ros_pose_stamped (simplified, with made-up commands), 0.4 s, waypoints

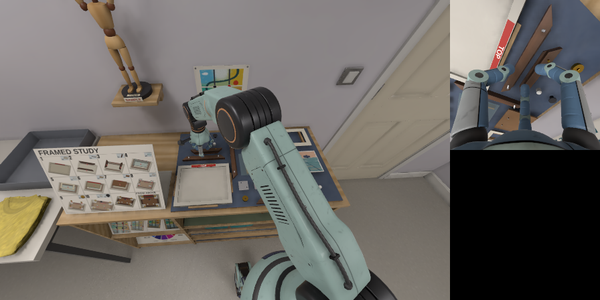R 552 281 77, -1 0 -100, 100 0 -1, 40, tips 0 -28 147, 24 14 146, -24 14 146. Base. Camera 44 205 737, 60 -4 -80, -7 -100 0
pose: {position: {x: 0.5518, y: 0.2808, z: 0.0773}, orientation: {x: -0.709, y: -0.706, z: 0.004, w: 0.003}}
gripper: {position: 0.0402}
thumb: {thumb_x: 0.0000, thumb_y: -0.0283, thumb_z: 0.1466}
index: {index_x: 0.0240, index_y: 0.0143, index_z: 0.1464}
middle: {middle_x: -0.0242, middle_y: 0.0141, middle_z: 0.1464}
base: {forward: 0.0000, left: 0.0000, turn_left: 0.000}

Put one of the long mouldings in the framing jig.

pose: {position: {x: 0.5521, y: 0.2805, z: 0.0697}, orientation: {x: -0.708, y: -0.706, z: 0.003, w: 0.003}}
gripper: {position: 0.0337}
thumb: {thumb_x: 0.0000, thumb_y: -0.0243, thumb_z: 0.1456}
index: {index_x: 0.0190, index_y: 0.0113, index_z: 0.1454}
middle: {middle_x: -0.0192, middle_y: 0.0111, middle_z: 0.1454}
